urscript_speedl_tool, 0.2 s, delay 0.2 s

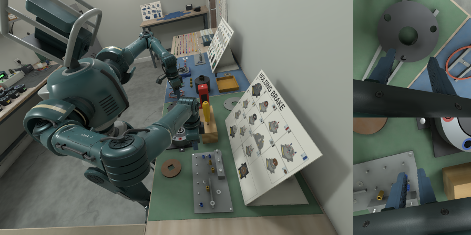R -35 564 471, -1 100 1, 4 -1 100, 19. L -108 550 841, 0 100 0, -31 0 95, 53. Base. Camera 637, -13 64 76, 98 20 0

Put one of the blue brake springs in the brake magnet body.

speedl(in_tool([-0.023, -0.018, 0.005, 0.00, 0.00, 0.00]), a=5) # right
rq_move(212) # right
speedl(in_tool([0.000, 0.000, 0.000, 0.00, 0.00, 0.00]), a=5) # left
rq_move(132) # left
set_base([0.000, 0.000, 0.00])
